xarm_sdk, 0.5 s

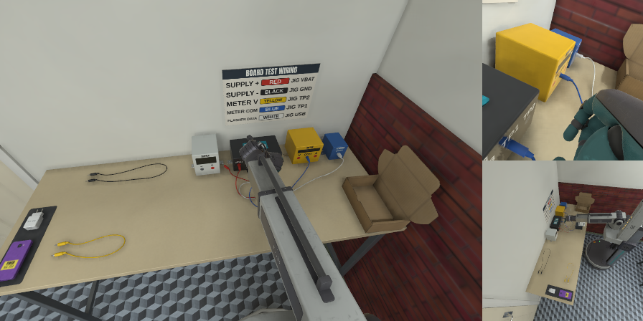R 738 38 87, 33 6 -94, 17 -99 0, 7, tips 18 30 104, 18 66 105, 7 37 86, -8 31 78, -18 32 70. Base. Head 0 46. Camera 34 172 849, 69 0 -72, 0 -100 0
arm.set_servo_cartesian([738.2, 38.2, 86.7, -179.9, -19.8, 9.5])
arm.set_gripper_position(63)
arm.move_thumb(17.6, 29.6, 104.0)
arm.move_index(17.7, 66.4, 105.0)
arm.move_middle(6.7, 36.5, 86.4)
arm.move_ring(-8.5, 31.4, 78.1)
arm.move_little(-18.1, 32.1, 70.1)
base.move(0.0, 0.0, 0.0)
head.move(0.0, 46.1)

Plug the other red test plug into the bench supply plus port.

arm.set_servo_cartesian([738.7, 38.0, 86.8, -180.1, -19.6, 9.6])
arm.set_gripper_position(281)
arm.move_thumb(18.1, 9.8, 118.8)
arm.move_index(15.0, 88.9, 119.1)
arm.move_middle(6.3, 36.1, 85.9)
arm.move_ring(-8.3, 30.5, 77.1)
arm.move_little(-17.9, 32.2, 70.5)
head.move(-0.1, 46.1)
